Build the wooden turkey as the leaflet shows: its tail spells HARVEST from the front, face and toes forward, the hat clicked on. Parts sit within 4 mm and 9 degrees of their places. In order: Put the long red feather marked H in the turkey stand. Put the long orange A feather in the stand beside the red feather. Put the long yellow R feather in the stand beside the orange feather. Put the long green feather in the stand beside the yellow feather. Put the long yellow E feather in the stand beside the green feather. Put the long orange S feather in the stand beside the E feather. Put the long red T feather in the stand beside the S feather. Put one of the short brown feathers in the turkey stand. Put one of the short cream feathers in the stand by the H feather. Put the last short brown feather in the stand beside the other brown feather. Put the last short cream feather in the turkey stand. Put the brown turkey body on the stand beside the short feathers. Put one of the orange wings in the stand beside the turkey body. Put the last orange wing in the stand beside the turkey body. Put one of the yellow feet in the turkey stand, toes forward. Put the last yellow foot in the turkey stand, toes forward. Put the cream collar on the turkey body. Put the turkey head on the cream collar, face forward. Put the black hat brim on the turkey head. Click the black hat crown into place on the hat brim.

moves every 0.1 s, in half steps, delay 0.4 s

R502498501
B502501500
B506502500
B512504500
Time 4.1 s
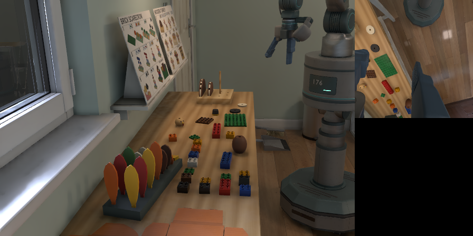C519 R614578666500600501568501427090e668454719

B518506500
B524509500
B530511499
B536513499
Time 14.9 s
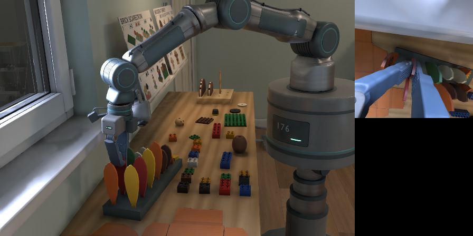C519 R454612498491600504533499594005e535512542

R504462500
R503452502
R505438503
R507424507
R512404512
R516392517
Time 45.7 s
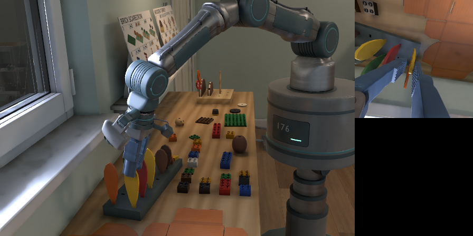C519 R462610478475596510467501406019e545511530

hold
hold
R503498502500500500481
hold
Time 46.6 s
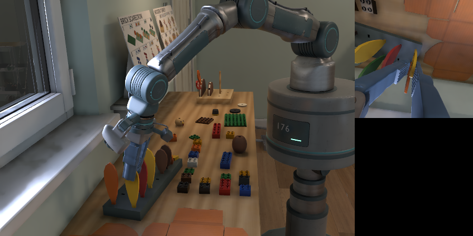C519 R462612479475596509467501406005e545511530

hold
R502486501
R502476501
R502462501
R502454504
R503436502
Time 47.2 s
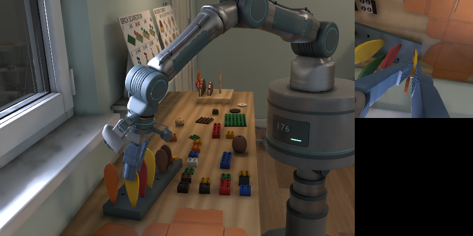C519 R462611479475596509467501406005e545511530

R503420502
R502402501
R502390504
R504392512500502500500
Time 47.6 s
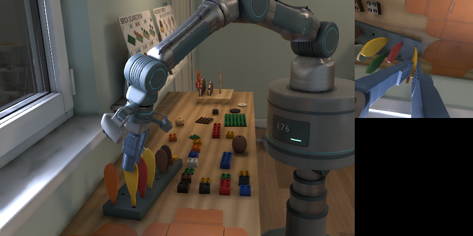C519 R462602479475596509467501406005e546506532

R508404526500504500500
R513420548501508498500
R516432569501510498500
R522448591502514497500
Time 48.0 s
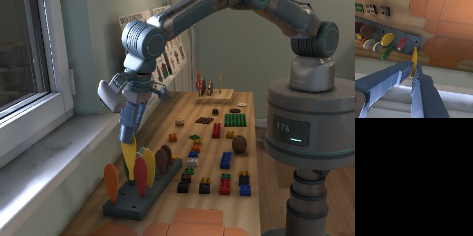C519 R463581479475596509467500406005e549496534

R527462606502518497500
R530478612505520496500
R529488614505520496500
R529496614505522496500
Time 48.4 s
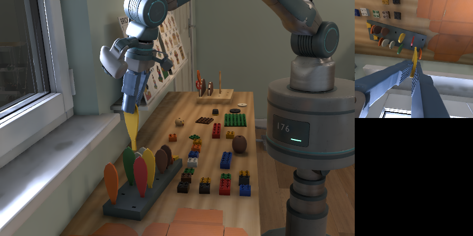C519 R465567492476597511460501408005e554482543

R529502617504522498500
R529506617506520499500
R530510615506520499500
R529510614506520499500
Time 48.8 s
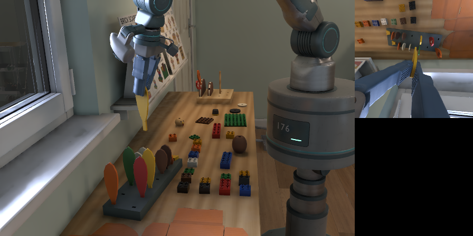C519 R471564516481597516447504415005e559469555

R529508614506520499500
R529504614506520499500
R530504615506520499500
R530504615506520499500
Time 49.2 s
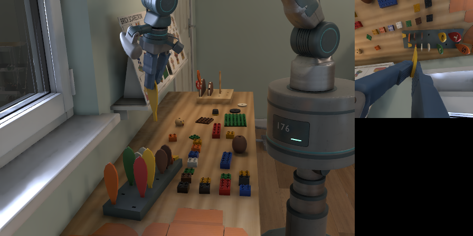C519 R477566540484596521436506424005e563461566

R530502615506520499500
R529500614507520500500
R529498614506520501500
R530498612506520501500
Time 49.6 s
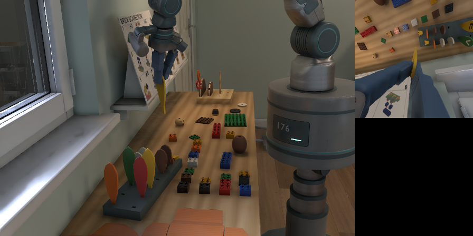C519 R483568564488596526425509434005e567456575

R530496615508520502500
R529496614509520501500
R529494614509520501500
R529494614508520502500
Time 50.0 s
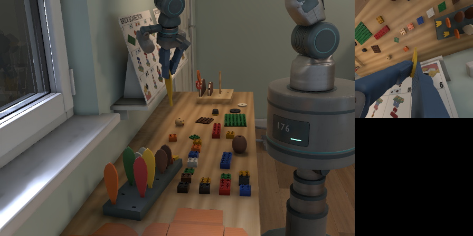C519 R488568588492595530417510446005e570453584

R529492614508520502500
R530492615508520502500
R529490614508518502500
R529490614510518504500
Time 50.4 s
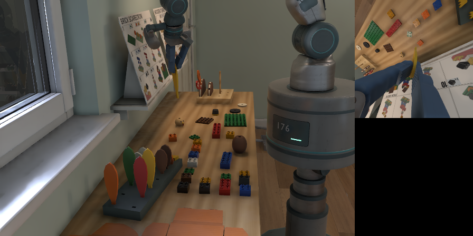C519 R494568612495593536410511459005e573451592

R529488614510520504500
R529488614510520504500
R529488614510518504500
R529488614510518504500
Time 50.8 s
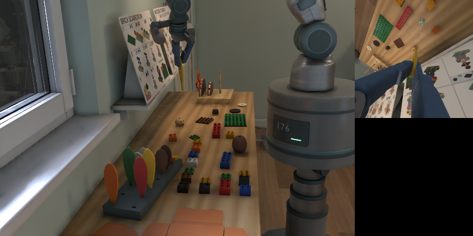C519 R500567635499592540405511472005e576450600

R528488616510518504500
R528488616510518504500
R528486616511518505500
R529488614511518505500
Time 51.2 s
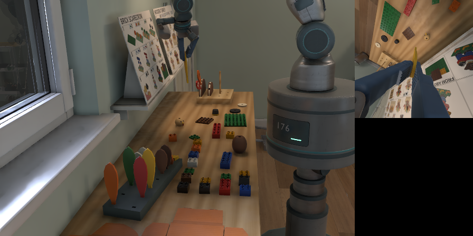C519 R505565659503589545401510486005e577450607

R528488616511518505500
R526490614511518505500
R526490614511518505500
R526490614510516506500
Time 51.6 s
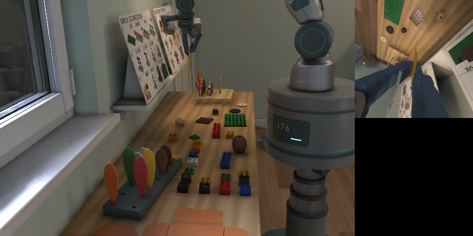C519 R511563683506587549400507500005e576452616

R528490616510516506500
R526492614509514505500
R524496611508510502500
R521502600506504501500
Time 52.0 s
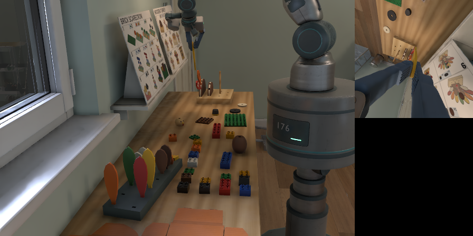C519 R517562707510584553401504513005e575456625

R518512586
R515534575
R510558567502500501500
R509572555
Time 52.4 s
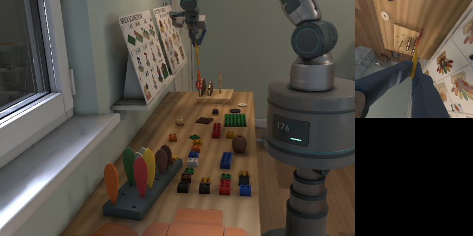C519 R522562729513582556402501521005e573461636

R507572542
R506560529
R505546519
R503526511
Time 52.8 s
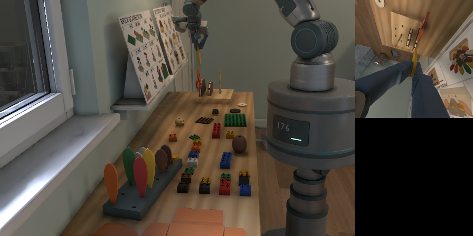C519 R524573744513582556402501521005e570469647

hold
hold
hold
hold
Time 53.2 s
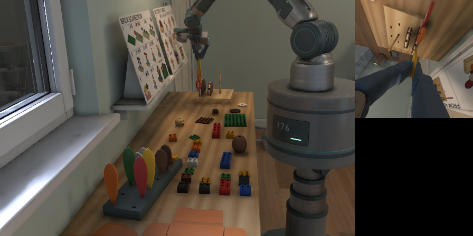C519 R525583749512582556402501521005e568475652

hold
R502498497
R500498496
R500496496
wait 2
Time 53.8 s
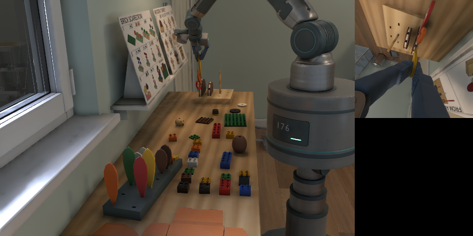C519 R525583749512582556402500521005e568475652

hold
R503506502
R505510503
R503508502
hold
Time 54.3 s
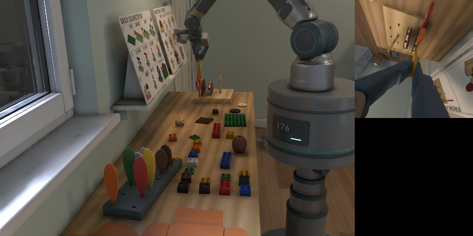C519 R525583748512582556402500521005e568475652

hold
hold
R503504502
R503508502
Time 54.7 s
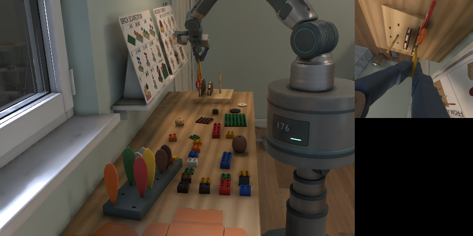C519 R525585749512582556402500521005e567476653

R505512503
R503512502
R504514505
R503516507
R503520507
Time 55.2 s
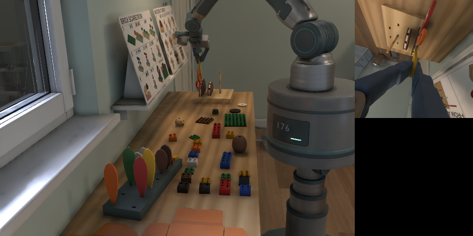C519 R525586749512582556402500521005e567477654

R503520507
R504516505
R502512504
hold
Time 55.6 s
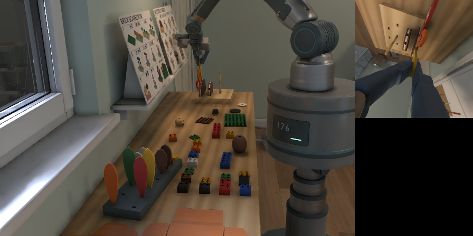C519 R526590751512582556402500521005e566480656

hold
hold
hold
R503500499500500500510
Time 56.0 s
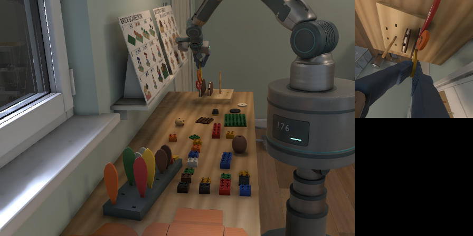C519 R526594752512582556402500521005e566482657

R503500499500500500509
hold
hold
R501496498
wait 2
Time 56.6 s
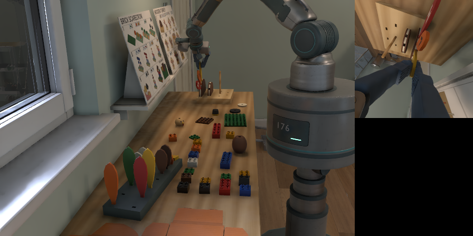C519 R526594752512582556402501521016e566482657

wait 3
R498492496
R494484491
R493474484
R495468478
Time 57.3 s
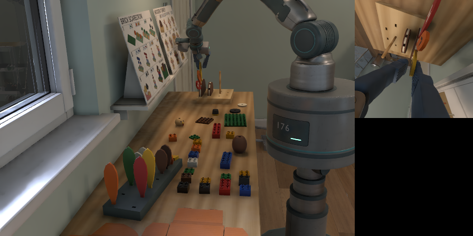C519 R526594752512582556402501521015e566482657

R497462475
R496460469
R492462453
R485468432
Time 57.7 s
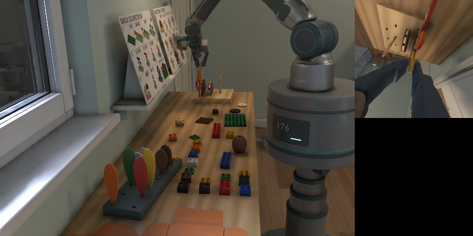C519 R524590749512582556402500521015e566479655

R479474412
R476480398
R475486391498498499500
R475490388497494498500
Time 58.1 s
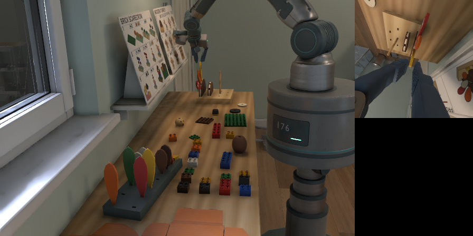C519 R522583740512582556402500521015e567472648

R475492388491488495500
R473494387488482493500
R473496387486478492500
R473496387485476491500
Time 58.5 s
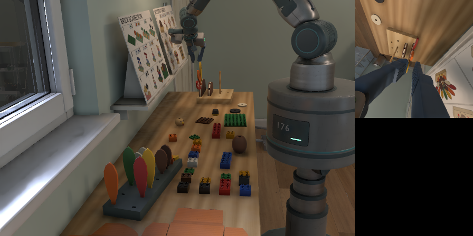C519 R517580718511582557402501518015e566465635

R475498388485474491500
R472498389484472492504
R473500387484472492500
R473498387485474493500
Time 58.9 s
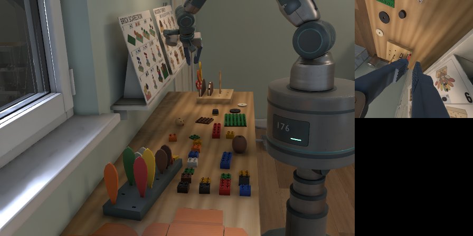C519 R511579694508585551400508503015e566460625

R473500387485474493500
R473500387487472494500
R473502387487472494500
R473502387487472494500
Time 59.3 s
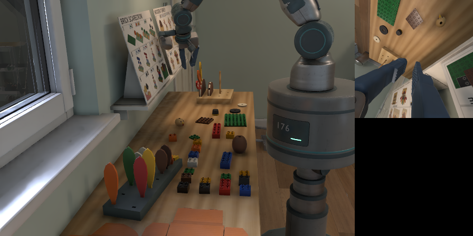C519 R505579671504590544402513483019e567457615

R472500389486470496500
R473500387486470496500
R473500387488472497500
R471502386488472497500
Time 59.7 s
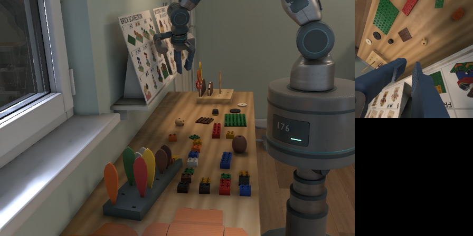C519 R499579648500593538408515463019e567455607

R471502386488470497500
R471502386487470499500
R473502387488470500500
R472502389488470500500
